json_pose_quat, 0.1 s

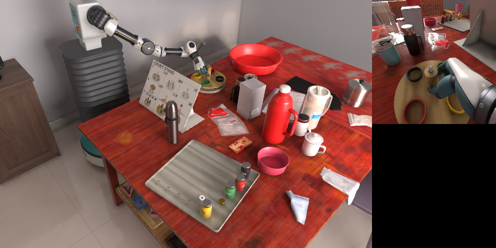R 608 -511 91, 51 -34 -79, -56 -83 0, 13, tips 15 27 124, 15 66 125, 7 44 63, -10 43 56, -22 42 51. Base. Camera -514 -1928 1124, 42 64 -64, 83 -55 0
{"arm": {"position": [0.608, -0.511, 0.091], "rotation": [0.094, 0.905, -0.278, 0.308], "gripper": 0.013, "thumb": [0.015, 0.027, 0.124], "index": [0.015, 0.066, 0.125], "middle": [0.007, 0.044, 0.063], "ring": [-0.010, 0.043, 0.056], "little": [-0.022, 0.042, 0.051]}, "base": [0.000, 0.000, 0.000]}

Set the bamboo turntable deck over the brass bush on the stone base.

{"arm": {"gripper": 0.014, "thumb": [0.015, 0.025, 0.124], "index": [0.015, 0.068, 0.126], "middle": [0.007, 0.045, 0.062], "little": [-0.021, 0.041, 0.052]}}
